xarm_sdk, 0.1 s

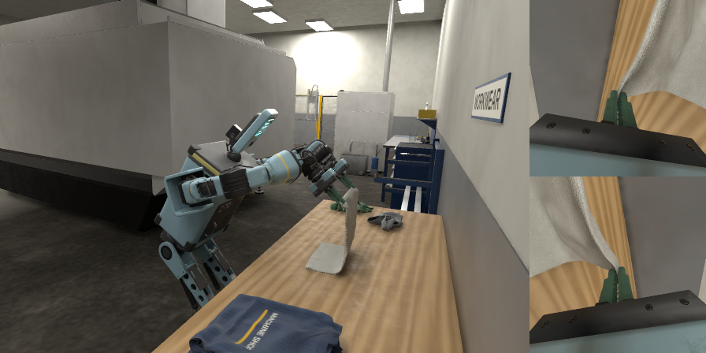R 672 -127 1099, 73 1 -68, 68 2 73, 4. L 666 118 1105, 74 2 -67, -67 -1 -74, 4. Base. Camera 922 -1373 1449, -41 89 -20, 91 42 2
right.set_servo_cartesian([671.7, -127.0, 1099.1, 132.9, 0.4, 91.1])
right.set_gripper_position(33)
left.set_servo_cartesian([665.6, 117.5, 1105.1, -132.4, 0.3, -89.0])
left.set_gripper_position(32)
base.move(0.0, 0.0, 0.0)

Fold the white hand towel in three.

right.set_servo_cartesian([696.2, -126.8, 1076.0, 131.8, 0.3, 91.1])
right.set_gripper_position(0)
left.set_servo_cartesian([690.1, 117.7, 1082.9, -130.9, 0.7, -88.9])
left.set_gripper_position(0)
base.move(0.0, 0.3, 0.0)
